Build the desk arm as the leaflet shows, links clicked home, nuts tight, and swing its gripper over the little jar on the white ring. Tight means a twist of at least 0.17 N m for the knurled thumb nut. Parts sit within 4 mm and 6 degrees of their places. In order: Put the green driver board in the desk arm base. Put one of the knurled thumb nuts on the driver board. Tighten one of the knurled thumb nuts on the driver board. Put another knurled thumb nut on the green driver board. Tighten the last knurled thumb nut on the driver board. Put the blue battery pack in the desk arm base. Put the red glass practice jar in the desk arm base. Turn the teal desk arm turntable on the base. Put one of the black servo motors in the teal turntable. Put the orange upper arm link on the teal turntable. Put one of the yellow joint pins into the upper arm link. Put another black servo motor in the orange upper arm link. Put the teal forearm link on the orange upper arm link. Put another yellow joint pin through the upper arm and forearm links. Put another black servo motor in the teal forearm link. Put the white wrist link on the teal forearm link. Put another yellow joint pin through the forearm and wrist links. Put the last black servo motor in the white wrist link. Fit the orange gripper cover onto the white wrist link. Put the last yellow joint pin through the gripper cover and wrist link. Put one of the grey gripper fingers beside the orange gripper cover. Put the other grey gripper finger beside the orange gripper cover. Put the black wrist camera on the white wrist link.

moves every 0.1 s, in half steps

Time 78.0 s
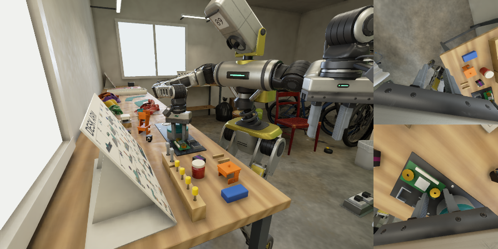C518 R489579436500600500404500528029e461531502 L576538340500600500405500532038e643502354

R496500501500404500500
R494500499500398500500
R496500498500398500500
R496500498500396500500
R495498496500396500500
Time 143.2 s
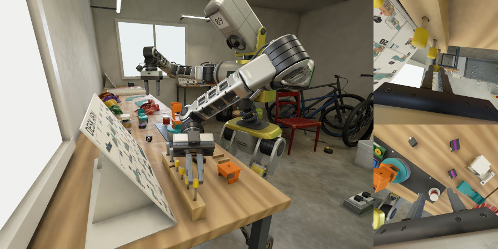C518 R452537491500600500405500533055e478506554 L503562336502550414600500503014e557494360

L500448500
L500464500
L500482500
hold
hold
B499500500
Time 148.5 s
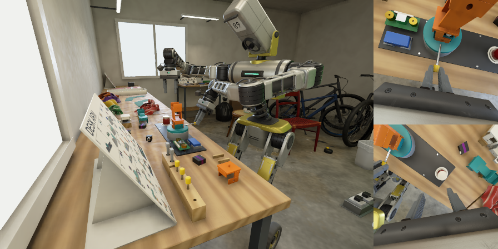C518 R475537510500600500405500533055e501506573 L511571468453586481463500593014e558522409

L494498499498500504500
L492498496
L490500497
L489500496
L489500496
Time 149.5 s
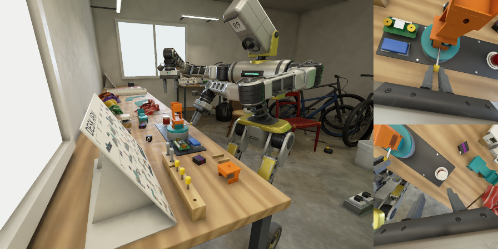C518 R475537510500600500405500533055e501506573 L506571466452586481464500593014e558522409

L489498496
L489500496
L490500497
L490500497
L490500497
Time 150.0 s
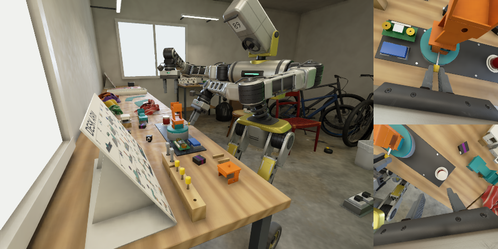C518 R475537510500600500405500533055e501506573 L503571465452586481464501593014e558521409

L492500496
L491500495
L489500496
L489500496
L490500497
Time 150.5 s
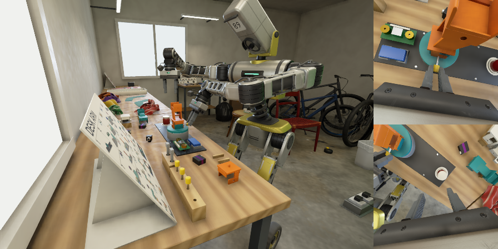C518 R475537510500600500405500533055e501506573 L501571464452586481464501593014e558521409

L489500496
L488500494
L489498496
L489498496
L489498496
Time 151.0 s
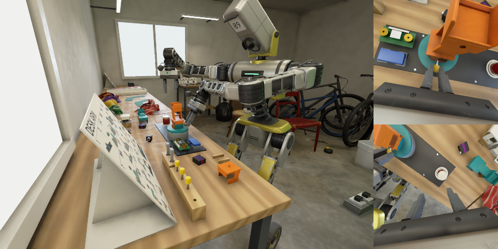C518 R475537510500600500405500533055e501506573 L498571463452586481464501593014e558521410

L488498494
L486498495
L486498495
L490498497
L496498498
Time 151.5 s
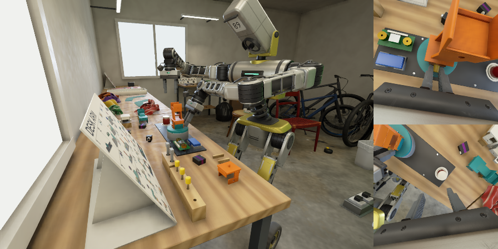C518 R475537510500600500405500533055e501506573 L496571462452586481464500593014e557521410

hold
hold
hold
hold
hold
hold
L500500500500500500500
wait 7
L500500500500500500514
L500500500500500500513
hold
hold
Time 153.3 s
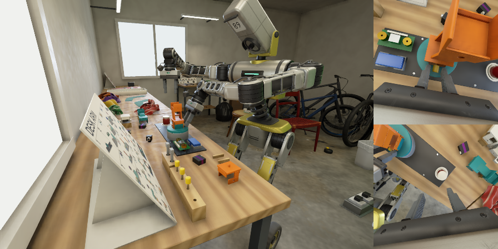C518 R475537510500600500405500533055e501506573 L496571462452586481464500593027e557521410

R496500498 L503496500
R481496495500498500500 L512476503
R460498488500494500503 L526454500503498500500
R436522479500490500500 L543446484506492498500
R415550472500488500500 L560448463509486495500
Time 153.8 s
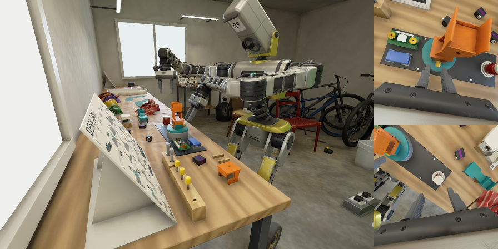C518 R467538507500600499404500529058e497506568 L501563461453586482461499592027e558518406

R405570470500486500500 L573454441514480495500
R403580469501484502500 L582458423515478493500
R405584470500482503500 L585462414515476493500e561476409
R410588471500482503500 L584464412514474492500e570460410
R419592474500484503500 L584466412515472491500e582454413
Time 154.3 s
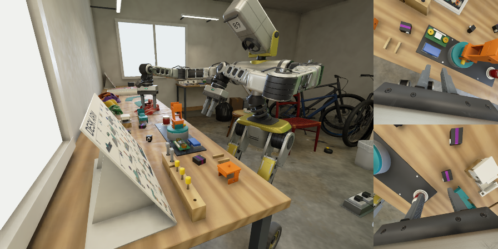C518 R441560499501600500401501514058e488512553 L523552441461591485443489582027e573513384

R433592479500488503500 L585466411517470489500e594466419
R459578486500492503500 L585466411516470488500
R484558495 L585468411516470488500
R494530499498498501500 L587470410514468489500
L586470408514468489500
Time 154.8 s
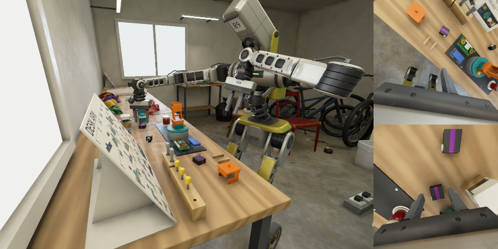C518 R432578496500600500400500507058e485518544 L546542417473596490422484561027e601508365

L584472409513468487500
L586472408513468487500
L586472408513468487500
L584474407510468487500
L584476407509468485500
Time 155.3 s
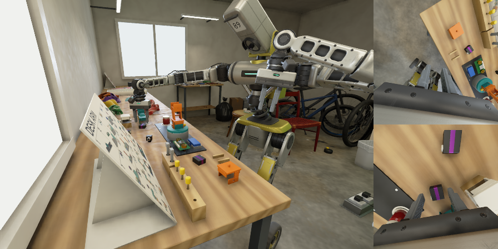C518 R432577496500600499400500507058e485518544 L569535392485599495406488533027e635507362

L584480407507470487500
L584484407507472489500
R500500500 L584490407507472489500
L581502412506474488500
L571514422504478489500
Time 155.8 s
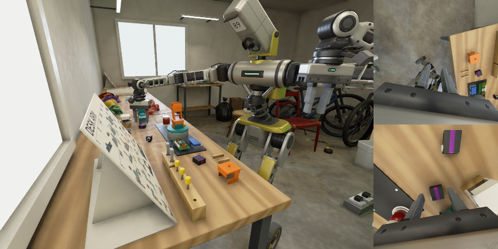C518 R432577496500600499400500507058e485518544 L591531367496600500400496507027e659506369

L550526444501484492500
L528532468501490494500
L510522487500494497500
L502508496
hold
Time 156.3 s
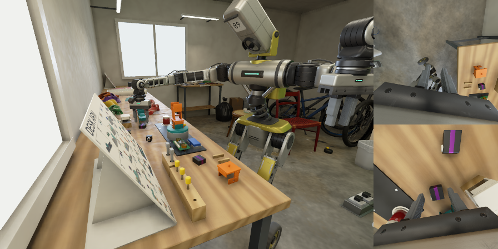C518 R432577496500600499400500507058e485518544 L599537359501600501400501498027e665507372

hold
R498518501
R500534503
R500538503
R498530504
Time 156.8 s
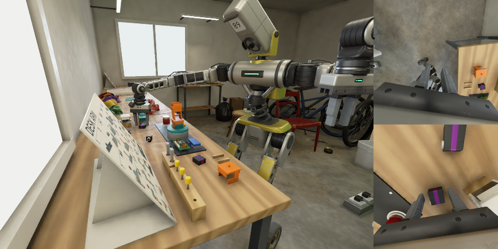C518 R431584497500600499400500507058e486519544 L599537359501600501400501498027e665507372

R500518503
hold
hold
R500500500500500500460
R500500500500500500460
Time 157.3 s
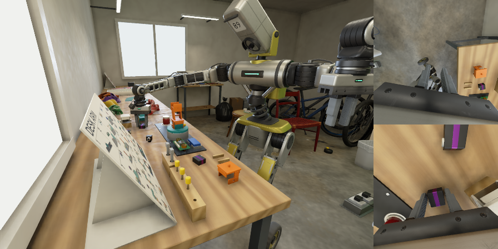C518 R431585497500600499400500507035e486520544 L599537359501600501400501498027e665507372

R500500500500500500460
R500500500500500500490
R500500500500500500490
R500500500500500500490
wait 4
R502472499500498500500
R505442496500496500500
R516414488500494500500
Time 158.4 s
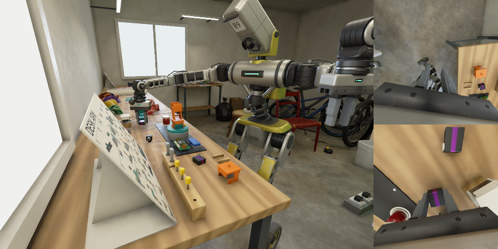C518 R432577496500600499400500505035e486518545 L599537359501600501400501498027e665507372

R531400478500490500500
R549400469500486500500
R564408458502484499500
R573416451502482499500e496472495
R580422446500480500500e494472489
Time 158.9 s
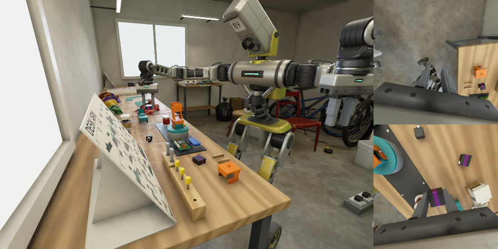C518 R448552486499600500400499490035e485510547 L599537359501600501400501498027e665507372

R584428445499480498500
R585432444500482497500
R589436441500482497500e490476465
R591440437500480500500e492454461
R592452439500482500500e494448456
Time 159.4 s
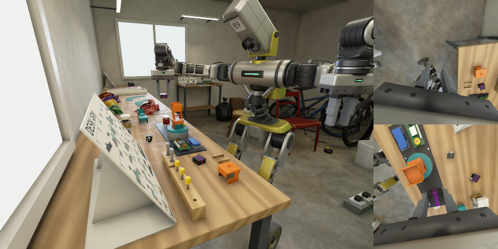C518 R472534470499600500404499472035e483502539 L599537359501600501400501498027e665507372

R589466441500484497500e497452457
R573492451500488497500e498468461
R553514464499492498500
R531534478499494498500
R514540492500496500500
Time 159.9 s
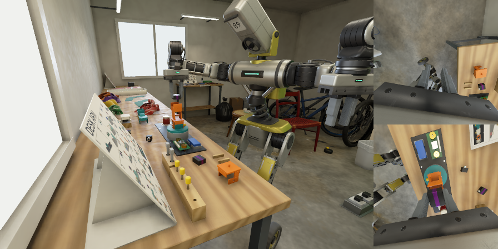C518 R487536460500600500407500464035e483496530 L599537359501600501400501498027e665507372

R503526498500498500500
R500508500
hold
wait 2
R498500501
R495500504
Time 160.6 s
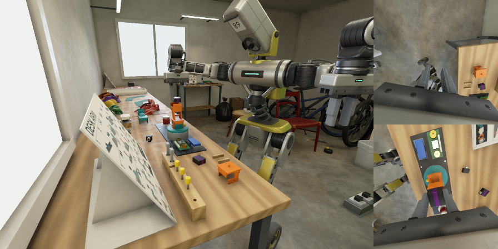C518 R487538460500600500407500463035e482498531 L599537359501600501400501498027e665507372

R496502505
R498506504
R500510500
R500510500
R500510500
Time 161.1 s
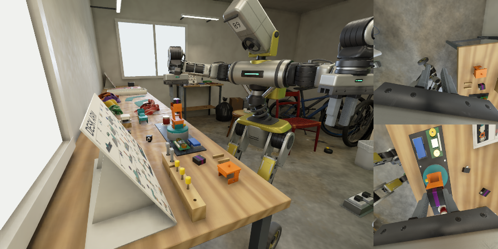C518 R486540461500600500407500464035e482499531 L599537359501600501400501498027e665507372

R500510500
R500510500
R500510500
R500510500
R500510500
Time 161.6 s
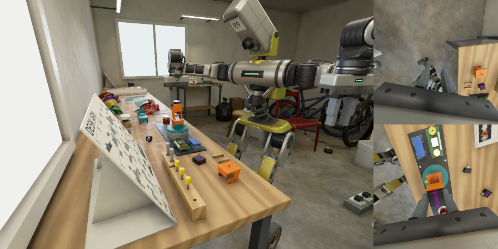C518 R486543461500600500407500464035e482500532 L599537359501600501400501498027e665507372

R500510500
R500510500
R500510500
R500510500
R500508500
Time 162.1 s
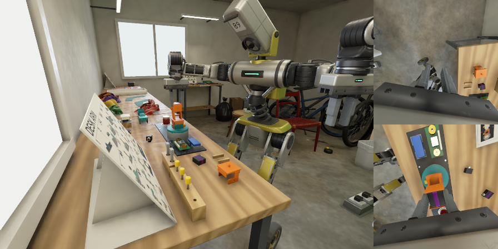C518 R486545461500600500407500464035e482501532 L599537359501600501400501498027e665507372

hold
hold
R500500500
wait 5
R500500500500500500514
R500500500500500500512
hold
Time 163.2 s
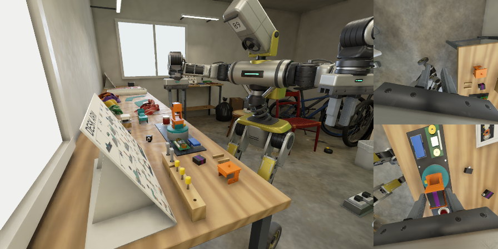C518 R486545461500600500407500464049e482501532 L599537359501600501400501498027e665507372

hold
R498486501
R497462502
R487452513
R471456530
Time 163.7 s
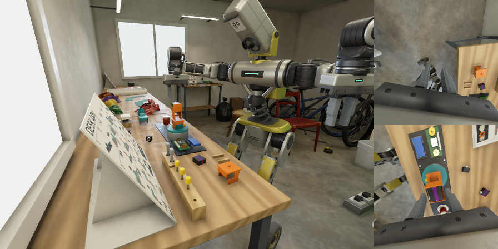C518 R485539462500600500407500463047e483499533 L599537359501600501400501498027e665507372

R449474552
R430496572
R417516585500500500528
R413528587
R415534586
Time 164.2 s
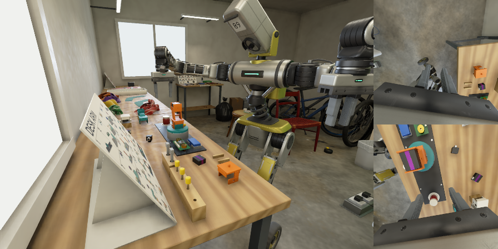C518 R466539481501600499407500464076e486502548 L599537359501600501400501498027e665507372

R415540583
R415544583501500502500
R418546584e515506529
R420548583
R419552581
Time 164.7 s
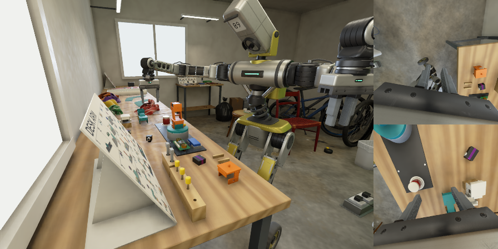C518 R444551504501600500407500463075e491505558 L599537359500600501400501498027e665507372

R422558576
R432564568
R451564548
R473558524
R489540506
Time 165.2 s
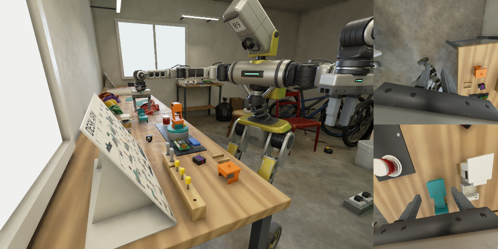C518 R428567520501600500407500464075e490509557 L599537359501600501400501498027e665507372

R498518501
hold
hold
hold
hold
R500524500
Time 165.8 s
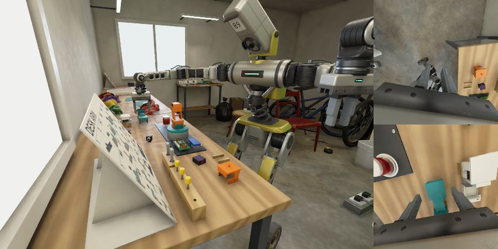C518 R428569520500600500407500463075e490510557 L599537359501600501400501498027e665507372

R500550500
R500558503
R500548503
R501526502
R500508500
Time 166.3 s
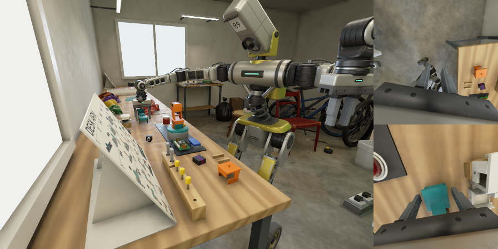C518 R428581521500600500407500463075e490513556 L599537359501600501400501498027e665507372

hold
R500500500500500500460
R502500499500500500460
R500500500500500500460
R500500500500500500460
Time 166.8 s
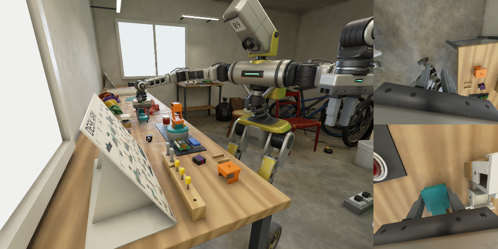C518 R428581521500600500407500463053e490513556 L599537359501600501400501498027e665507372

R499500498500500500490
R500500500500500500490
R500500500500500500490
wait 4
R503474498
R508448491
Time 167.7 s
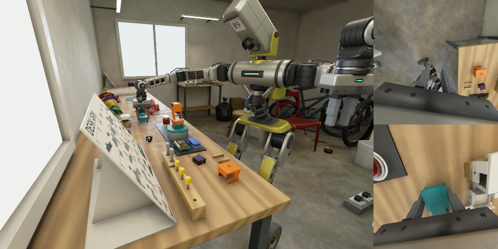C518 R428579520500600500407500464053e490513556 L599537359501600501400501498027e665507372

R524430476500500503500
R542426457
R559424442498500501500
R567426433498500501500
R570428430e499478498 Le498500501
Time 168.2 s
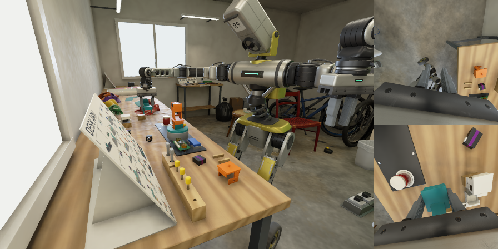C518 R440560508497600499407497464053e492508560 L599537359501600501400501498027e665507372

R570432430498500501500
R570434428500500503500
R572434426498500501500
R572434426498500501500
R572436426498500501500
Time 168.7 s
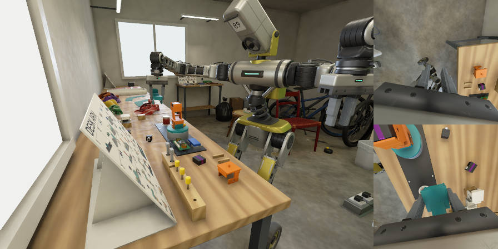C518 R460541489495600498407494464053e489503555 L599537359501600501400501498027e665507372

R574440425500500503500
R575446424500498503500e481468444
R577454423498498501500
R576464426498500501500
R563488438498500501500
